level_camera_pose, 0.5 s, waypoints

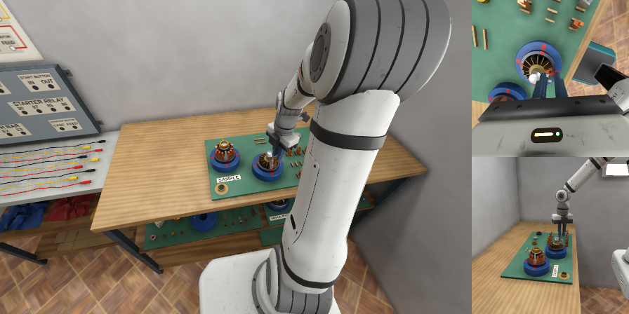R 157 543 498, 0 100 0, 55 0 -84, 14. Base. Camera 680, 0 74 67, 100 0 0
R539636375500600500555500416014 B500500500

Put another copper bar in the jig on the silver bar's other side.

R561643372500600500527500404014
